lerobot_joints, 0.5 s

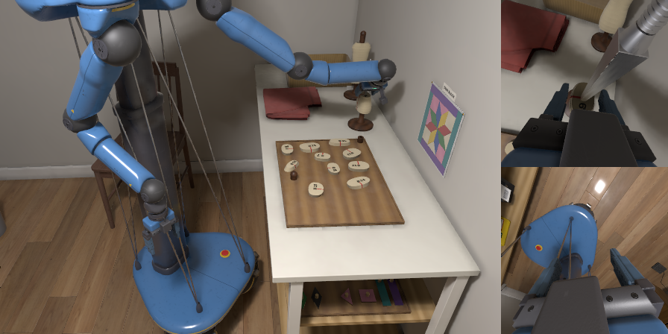R joints 2 -48 108 0 -60 14, 92 -216 692, 0 0 -100, -27 -96 0, 94. L joints 32 46 45 -45 -92 91, 501 669 960, -39 58 -71, 83 56 0, 58. Torso joints 712. Base. Camera 835 -899 1683, -40 71 -58, 88 48 -3
{"right_j1.pos": 1.9, "right_j2.pos": -48.0, "right_j3.pos": 108.0, "right_j4.pos": 0.0, "right_j5.pos": -60.1, "right_j6.pos": 13.6, "right_grip.pos": 100, "left_j1.pos": 32.4, "left_j2.pos": 45.6, "left_j3.pos": 45.5, "left_j4.pos": -44.9, "left_j5.pos": -91.9, "left_j6.pos": 90.6, "left_grip.pos": 62, "t1.pos": 712.1, "forward.pos": 0.0, "left.pos": 0.0, "turn_left.pos": 0.0}

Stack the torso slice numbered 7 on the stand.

{"right_j1.pos": 3.3, "right_j2.pos": -48.0, "right_j3.pos": 108.0, "right_j4.pos": 0.1, "right_j5.pos": -60.1, "right_j6.pos": 12.2, "right_grip.pos": 100, "left_j1.pos": 30.8, "left_j2.pos": 45.0, "left_j3.pos": 48.4, "left_j4.pos": -44.9, "left_j5.pos": -94.3, "left_j6.pos": 89.7, "left_grip.pos": 62, "t1.pos": 712.1, "forward.pos": 0.0, "left.pos": 0.1, "turn_left.pos": 0.0}
